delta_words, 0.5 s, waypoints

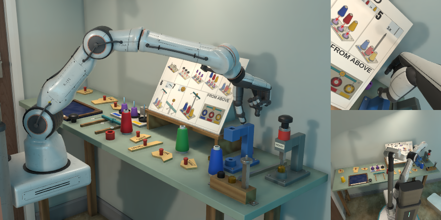R 312 528 1640, 13 99 8, 77 -15 62, 34, tips 21 28 176, 22 105 178, 9 62 106, -15 57 94, -30 55 85. Base. Camera 1490, 0 30 96, 100 0 0

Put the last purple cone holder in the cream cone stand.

R right 2 down 94 away 10 tipaway 0 open 1t500500500i500499500m500500500r500500500l500500500
